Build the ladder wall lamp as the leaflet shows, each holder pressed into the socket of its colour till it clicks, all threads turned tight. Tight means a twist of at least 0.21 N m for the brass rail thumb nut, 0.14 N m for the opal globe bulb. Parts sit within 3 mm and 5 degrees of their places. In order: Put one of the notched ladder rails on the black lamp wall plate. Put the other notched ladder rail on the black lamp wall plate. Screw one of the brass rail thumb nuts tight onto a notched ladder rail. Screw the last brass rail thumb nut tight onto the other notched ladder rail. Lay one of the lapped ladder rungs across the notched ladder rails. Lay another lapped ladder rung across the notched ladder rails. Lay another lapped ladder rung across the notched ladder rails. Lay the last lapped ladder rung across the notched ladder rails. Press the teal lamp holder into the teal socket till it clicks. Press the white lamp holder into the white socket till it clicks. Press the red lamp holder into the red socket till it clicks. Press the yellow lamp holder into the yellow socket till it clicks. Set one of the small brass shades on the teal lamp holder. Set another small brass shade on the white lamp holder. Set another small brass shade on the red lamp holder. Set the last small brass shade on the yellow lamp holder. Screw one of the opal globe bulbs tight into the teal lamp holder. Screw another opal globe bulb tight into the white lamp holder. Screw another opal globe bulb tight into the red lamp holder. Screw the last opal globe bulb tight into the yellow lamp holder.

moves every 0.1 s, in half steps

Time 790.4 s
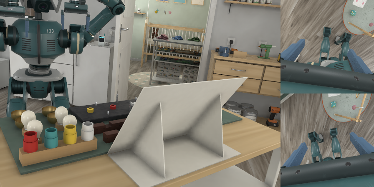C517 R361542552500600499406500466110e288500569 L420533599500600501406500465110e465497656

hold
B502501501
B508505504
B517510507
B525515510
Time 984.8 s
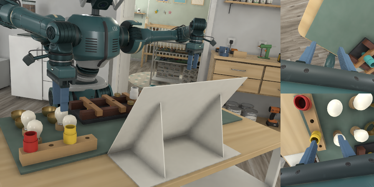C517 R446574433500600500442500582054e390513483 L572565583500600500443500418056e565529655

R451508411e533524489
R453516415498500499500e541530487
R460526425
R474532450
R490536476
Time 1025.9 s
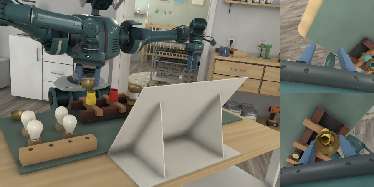C517 R459573501500600499401500515056e383512485 L572565583500600500443500418056e565529655

R586476559e597466495
R585482560e601470503
R581500558e599480506
R573516552
R544532531
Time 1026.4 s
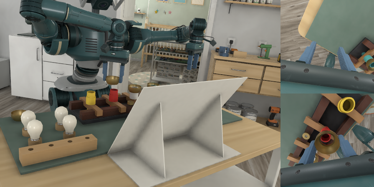C517 R480573516500600500401500515056e410505486 L572565583500600500443500418056e565529655

R516538512
R502526501
R500508500
hold
hold
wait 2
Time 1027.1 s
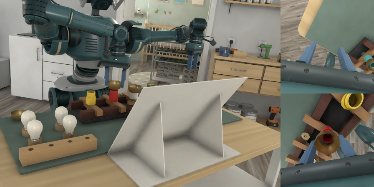C517 R481577516501600500401501515056e414507486 L572565583500600500443500418056e565529655

R498504499
R498508499
R498512499
R500512500
R500514500
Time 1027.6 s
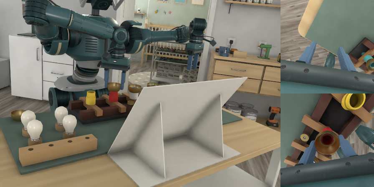C517 R481580516501600500401501515056e414508485 L572565583500600500443500418056e565529655

R500518500
R500518500
R500516500
R500510500
hold
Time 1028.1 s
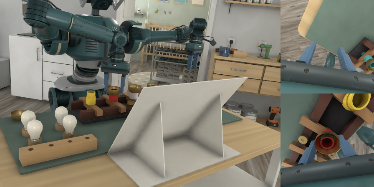C517 R481584516501600500401501515056e415510485 L572565583500600500443500418056e565529655

hold
R500502500500500500514
hold
hold
hold
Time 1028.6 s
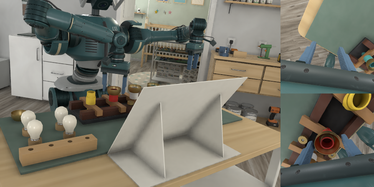C517 R481584516501600500401501515070e415511485 L572565583500600500443500418056e565529655

R498486499
R497462498
R477450488
R443456474e425482498
R415474461e398494498
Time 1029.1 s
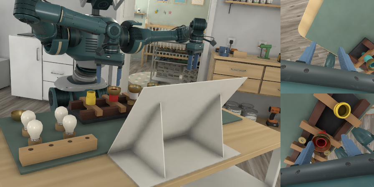C517 R473574512501600500401501515070e406507485 L572565583500600500443500418056e565529655

R404494456e390514500
R399510455499500502503e384530504
R400516454e383536512
R402518455e386540522
R401518456e385548531
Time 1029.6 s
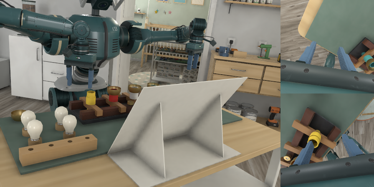C517 R446577500501600499401501515073e374515487 L572565583500600500443500418056e565529655

R401518456e392552541
R400518454e398556550
R400518454e407556559
R400520454
R404522456
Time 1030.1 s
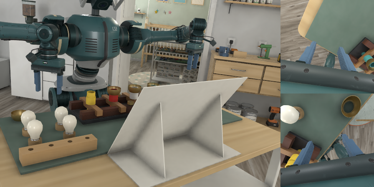C517 R419582488501600499401501515073e347530502 L572565583500600500443500418056e565529655

R402526455
R408536457
R417550461
R439556471
R469552485
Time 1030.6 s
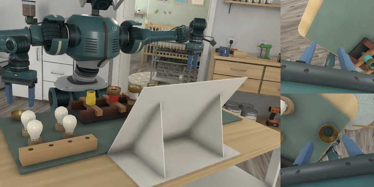C517 R398594478500600499401500515073e335543518 L572565583500600500443500418056e565529655

R490538493
hold
hold
hold
hold
R502516501
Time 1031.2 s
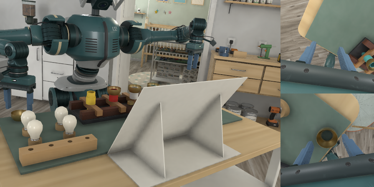C517 R398597478500600499401500515073e334543518 L572565583500600500443500418056e565529655

R502530501
R500534500
R500528500
R500516500501502498500
hold
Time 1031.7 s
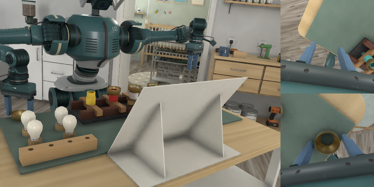C517 R398604478500600499401500516073e334542518 L572565583500600500443500418056e565529655

R500500500500500500500
R502500501500500500460
R500500500500500500460
R500500500500500500460
R500500500500500500460
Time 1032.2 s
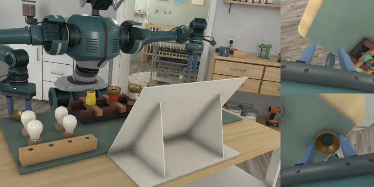C517 R398604478500600499401500516056e334542518 L572565583500600500443500418056e565529655

R500500500500500500490
R500500500500500500490
R500500500500500500490
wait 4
R512476504
R527450510
R550438519
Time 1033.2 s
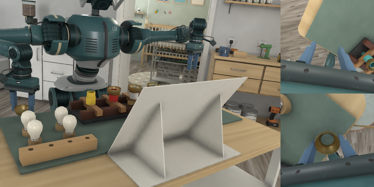C517 R402598480500600499401500516056e335541516 L572565583500600500443500418056e565529655

R570442526
R582446529
R587452533
R589458534e564442438
R590460535
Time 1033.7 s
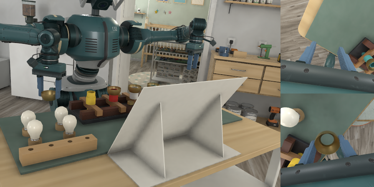C517 R425584488500600499401500516056e349530500 L572565583500600500443500418056e565529655

R590460532
R589464534
R590466532
R592468533
R592476533e596452475
